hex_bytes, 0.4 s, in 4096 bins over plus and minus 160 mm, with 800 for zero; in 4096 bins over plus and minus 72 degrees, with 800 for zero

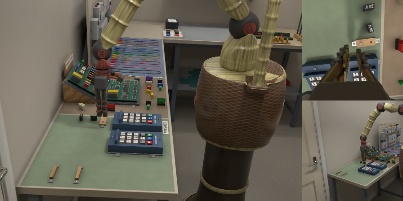R -180 711 1307, 0 100 -1, 9 1 100, 19. Base. Camera 797, 2 44 90, 100 -5 0

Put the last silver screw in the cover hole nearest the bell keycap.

8879189307F87FF79DDB4800800800
